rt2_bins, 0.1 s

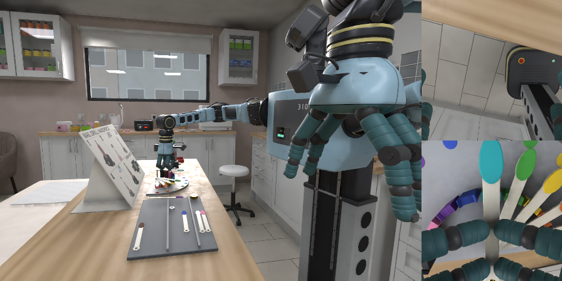R 407 -453 62, 0 0 -100, 50 87 0, 2, tips 19 -9 109, 19 9 109, -19 9 109, -19 -9 109. L 392 349 256, 0 0 -100, 0 -100 0, 112, tips 19 66 131, 19 -66 131, -19 -66 131, -19 66 131. Base. Camera 640 509 336, -42 -90 -13, -91 42 1

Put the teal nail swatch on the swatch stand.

0 128 128 126 128 128 128 255 128 128 128 128 128 128 128 128 128 128 128 128 128 128 128 128 128 128 0 128 128 128 128 128 128 128 128 128 128 128 128 128 128 128
